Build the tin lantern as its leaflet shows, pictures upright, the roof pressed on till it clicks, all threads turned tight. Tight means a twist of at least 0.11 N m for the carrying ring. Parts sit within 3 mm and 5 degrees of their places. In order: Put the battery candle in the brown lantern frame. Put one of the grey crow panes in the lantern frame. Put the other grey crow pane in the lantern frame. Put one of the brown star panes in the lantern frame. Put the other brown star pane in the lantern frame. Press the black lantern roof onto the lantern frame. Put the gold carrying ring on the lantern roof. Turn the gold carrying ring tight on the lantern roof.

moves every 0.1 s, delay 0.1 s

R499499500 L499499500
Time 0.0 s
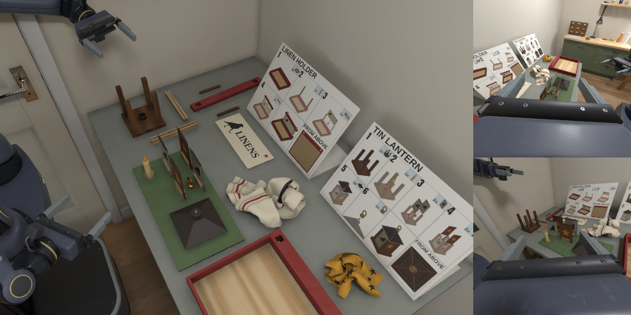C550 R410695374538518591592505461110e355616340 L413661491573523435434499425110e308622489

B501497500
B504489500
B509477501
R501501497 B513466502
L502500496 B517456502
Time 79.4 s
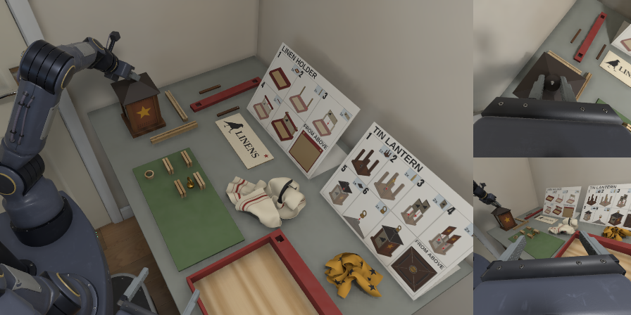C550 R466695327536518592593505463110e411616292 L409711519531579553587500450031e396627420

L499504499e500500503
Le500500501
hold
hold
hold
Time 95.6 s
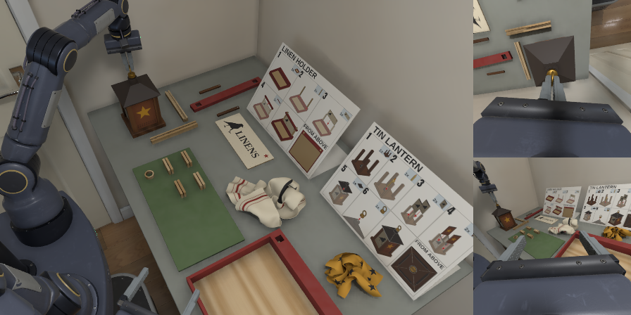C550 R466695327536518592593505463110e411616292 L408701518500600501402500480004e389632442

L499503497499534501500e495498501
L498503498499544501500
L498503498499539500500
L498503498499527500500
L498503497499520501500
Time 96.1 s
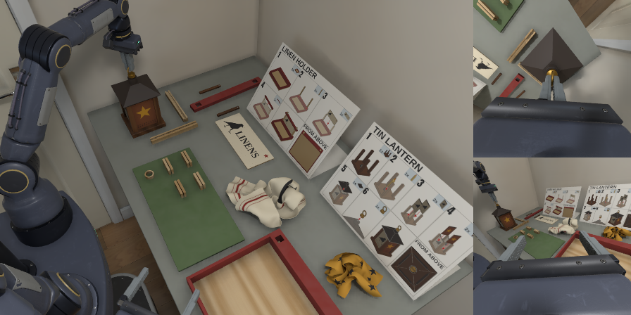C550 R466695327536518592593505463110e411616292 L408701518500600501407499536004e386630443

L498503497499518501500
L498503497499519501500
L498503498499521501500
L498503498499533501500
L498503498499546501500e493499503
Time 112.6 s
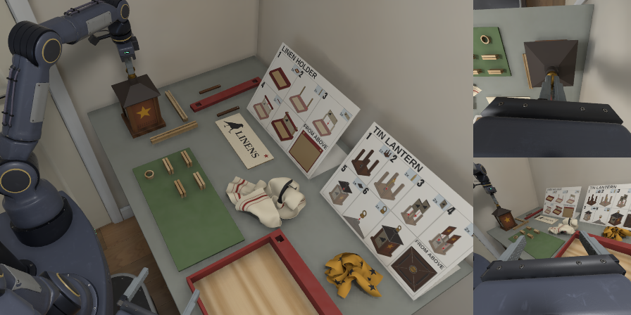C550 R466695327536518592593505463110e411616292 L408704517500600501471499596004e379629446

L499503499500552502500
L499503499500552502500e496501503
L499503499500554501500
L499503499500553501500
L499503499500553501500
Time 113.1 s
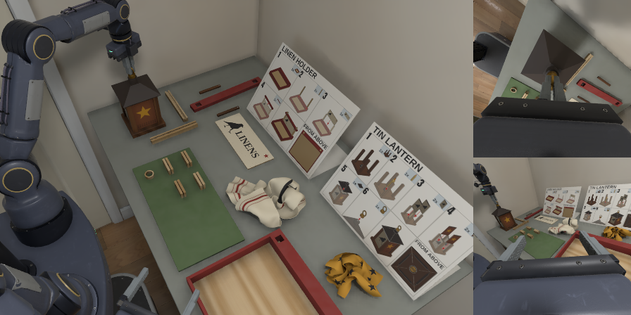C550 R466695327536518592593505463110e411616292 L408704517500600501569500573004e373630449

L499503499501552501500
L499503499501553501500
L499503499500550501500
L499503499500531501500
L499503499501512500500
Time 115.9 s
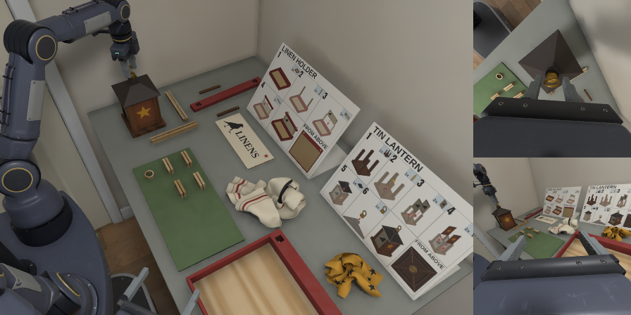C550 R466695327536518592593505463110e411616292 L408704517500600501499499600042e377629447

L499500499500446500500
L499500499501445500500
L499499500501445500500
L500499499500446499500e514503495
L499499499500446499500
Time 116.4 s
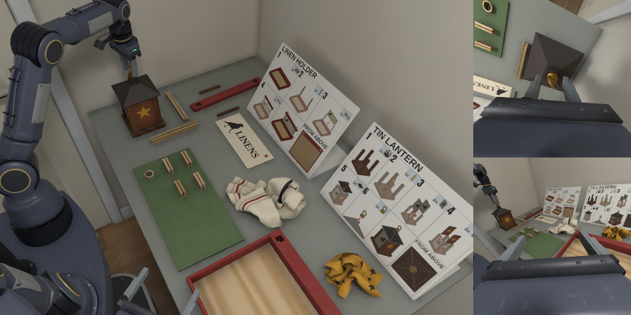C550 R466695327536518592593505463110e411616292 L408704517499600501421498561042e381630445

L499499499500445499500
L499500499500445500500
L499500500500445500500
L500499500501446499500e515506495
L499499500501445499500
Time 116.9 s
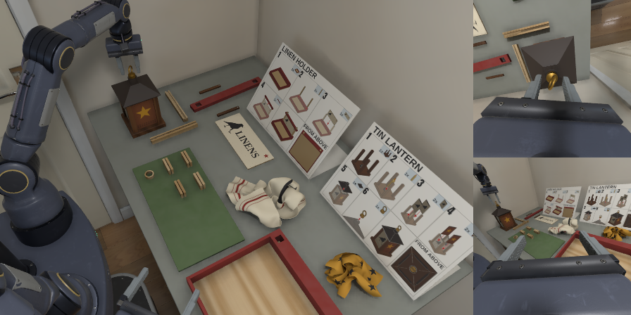C550 R466695327536518592593505463110e411616292 L408704517499600500405499468042e388632443

L499499499500446500500
L499499499500446500500
L499500499501445499500
L499500499501445499500e516508496
L499500499500445500500
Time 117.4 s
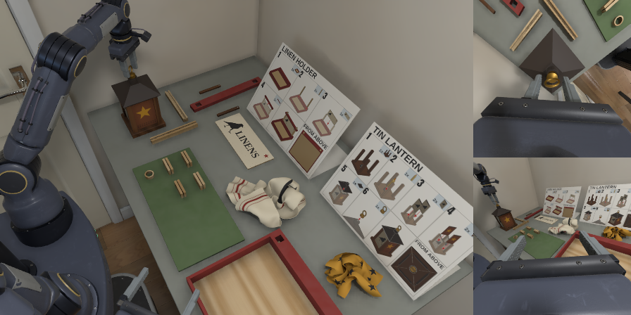C550 R466695327536518592593505463110e410617293 L408704517500600501486501401042e397636440

L500499500500445500460
L499499500501445499460
L499499499501447499460
L499500499500463500500
L499500500500484500461
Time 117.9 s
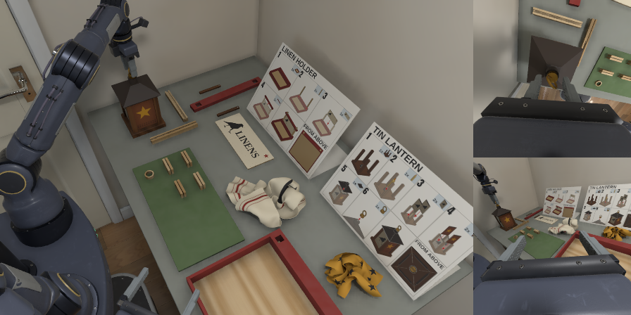C550 R466695327536518592593505463110e410617293 L408704517500600501574501432031e404640439

hold
hold
L499499499
hold
hold
hold
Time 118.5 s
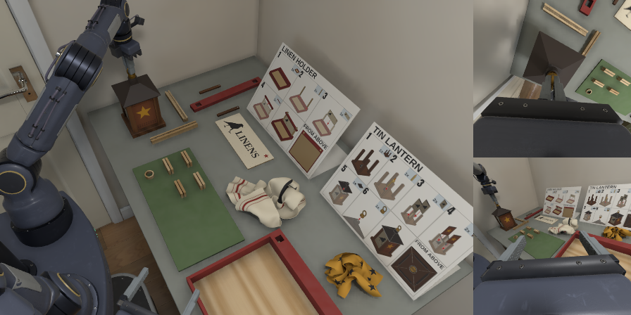C550 R466695327536518592593505463110e410617293 L408704517500600501578501437004e404640439

L499502499500509500500e503502501
L499505499500519500500
L499506499500534501500
L499506499500547501500
L499506499499553501500
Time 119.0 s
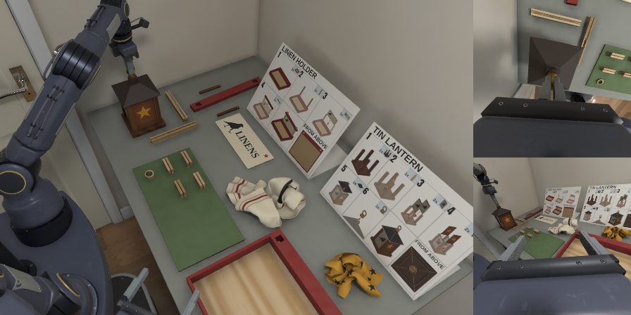C550 R466695326536518592593505463110e411616292 L408704517500600501551501414004e403639439

L499506499499556501500
L499506499500556501500
L499506499500555501500e489494503
L499506499500556501500e490496503
L499506499500556501500e488495504
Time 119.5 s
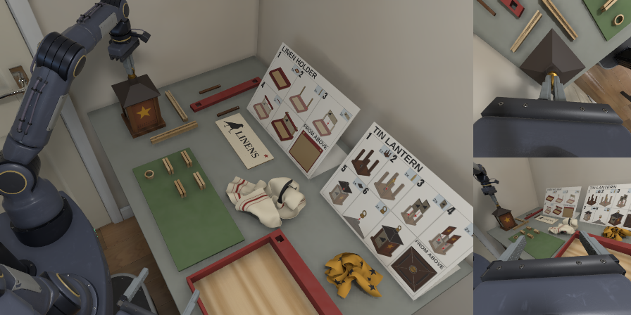C550 R466695326536518592593505463110e411617292 L408704517500600501446501416004e394634441

L499506499500556501500e487495505
L499506499500555501500
L499506499500556501500
L499506499500556501500
L499506499500556501500
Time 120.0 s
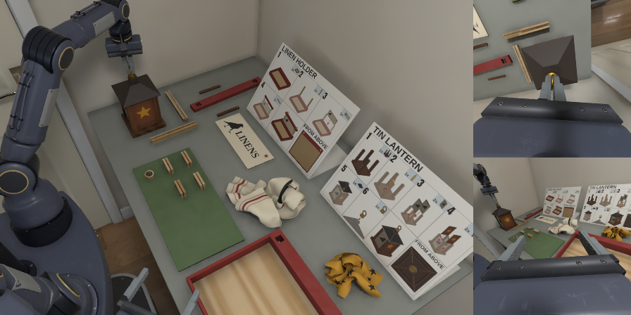C550 R466695326536518592593505463110e411617292 L408704517500600501400500501004e386631444

L499506499500555501500
L499505499500555501500
L499505499500553501500e493499504
L499505499500542501500
L499505499500531501500
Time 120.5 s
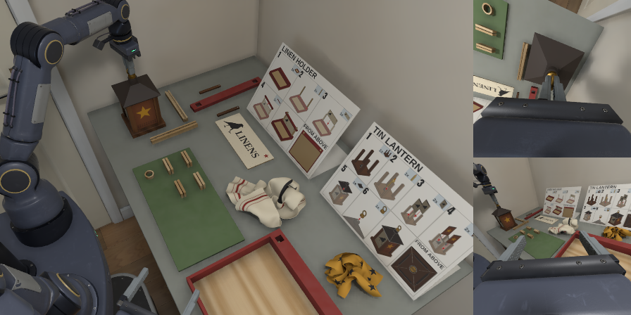C550 R466695326536518592593505463110e411617293 L408704517500600501441499580004e380630446

L499505499500524501500
L499505499500522501500
L499505499500518501500
L499505499500513501500
L499505499500508501500
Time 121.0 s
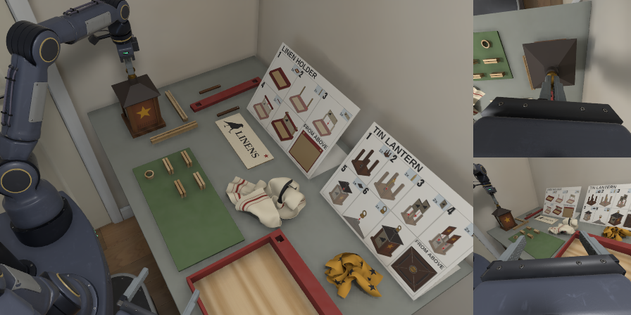C550 R466695326536518592593505463110e411617293 L408704517500600501471499596004e378630446

hold
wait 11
L499503499
L499500499500500501526
hold
hold
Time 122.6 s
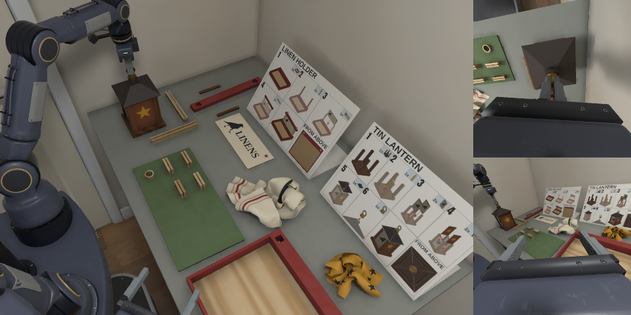C550 R466695327536518592593505463110e410617293 L408704517500600501473499596005e378630446

hold
hold
hold
L499498500
L499492500
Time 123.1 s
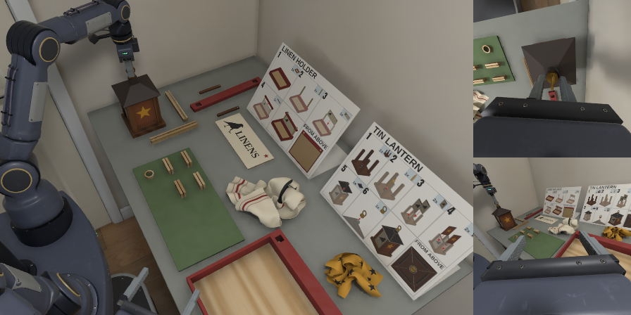C550 R466695327536518592593505463110e410616293 L408704517499600501473499596030e378630446

L499484499500500500540
L499472497
L497465494
L490469480
L483476466
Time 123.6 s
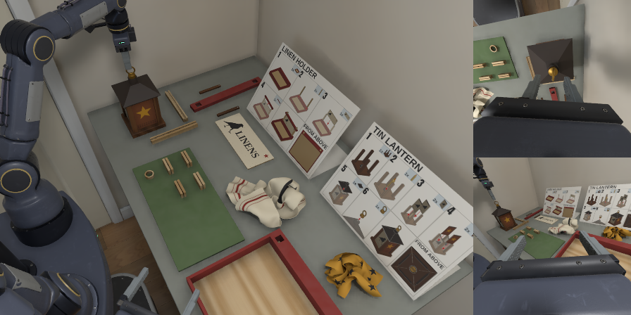C550 R466695327536518592593505463110e410616293 L407691514499600501473499596062e373626443

L480482458
L480486457
L482489461
L485492469
L489494478
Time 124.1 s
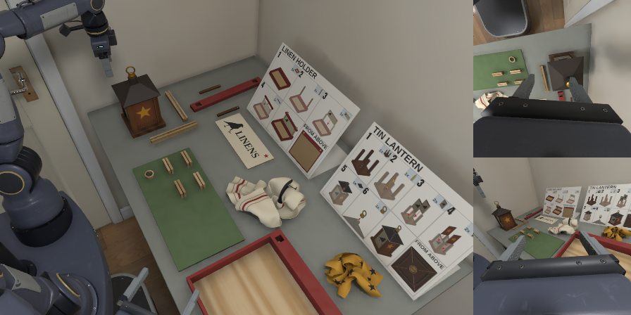C550 R466695326536518592593505463110e411617292 L397684494499600501473498596070e351618431

L492496485
L496498492
hold
hold
hold
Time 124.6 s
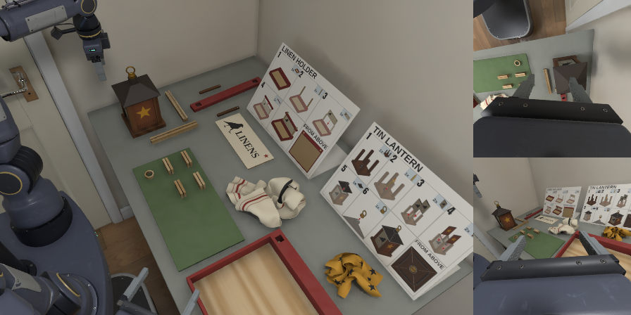C550 R466695327536518592593505463110e410617293 L396683490499600501473499596070e346618429

hold
hold
hold
hold
hold
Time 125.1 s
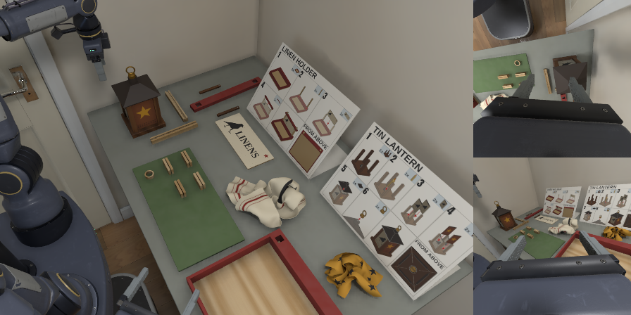C550 R466695327536518592593505463110e410617293 L396683490499600501473499596070e346618429

hold
hold
hold
hold
hold
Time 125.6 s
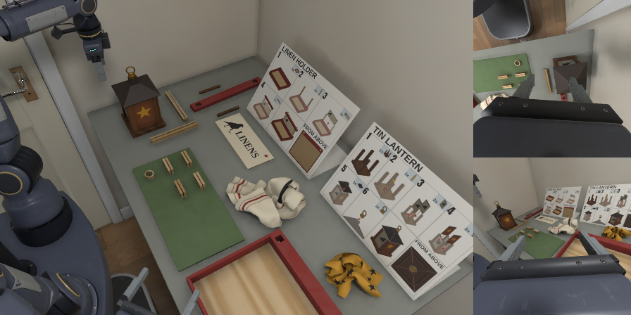C550 R466695327536518592593505463110e410617293 L396683490499600501473499596070e346618429

done
